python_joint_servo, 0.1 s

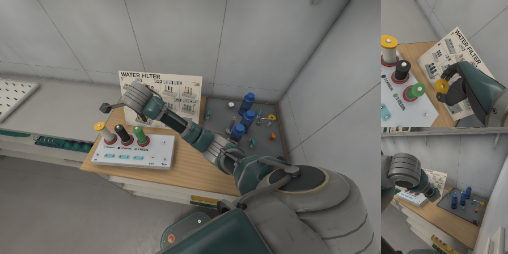R joints 35 12 -34 103 5 -97 40, 577 -37 215, 0 -1 -100, 100 -10 0, 38, tips 15 19 124, 24 71 125, 6 72 125, -10 43 56, -22 42 51. Torso joints 815. Base. Head -27 56. Camera 117 -35 725, 50 -25 -83, -45 -89 0
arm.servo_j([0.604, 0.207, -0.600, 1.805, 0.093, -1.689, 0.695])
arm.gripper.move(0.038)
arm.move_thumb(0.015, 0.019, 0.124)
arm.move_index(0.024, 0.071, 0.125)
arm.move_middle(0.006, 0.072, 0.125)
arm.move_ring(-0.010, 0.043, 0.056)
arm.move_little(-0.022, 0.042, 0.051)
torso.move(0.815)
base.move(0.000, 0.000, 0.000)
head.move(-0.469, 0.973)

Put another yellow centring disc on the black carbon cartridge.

arm.servo_j([0.725, 0.161, -0.782, 1.692, 0.128, -1.675, 0.865])
arm.gripper.move(0.024)
arm.move_thumb(0.016, 0.030, 0.122)
arm.move_index(0.023, 0.066, 0.124)
arm.move_middle(0.006, 0.067, 0.124)
arm.move_ring(-0.010, 0.044, 0.056)
head.move(-0.468, 0.972)
